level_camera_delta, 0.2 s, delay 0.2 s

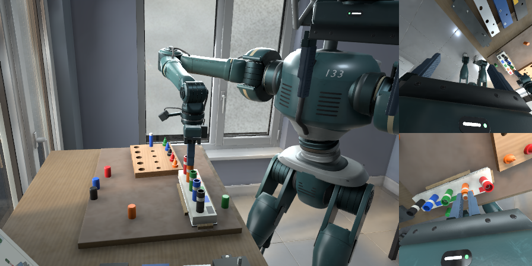R -10 389 846, -1 100 0, -8 0 100, 13. L 206 86 417, 0 100 0, -71 0 70, 110. Base. Camera 509, 1 34 94, 100 -4 0

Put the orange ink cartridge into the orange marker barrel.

R500500500500500500514
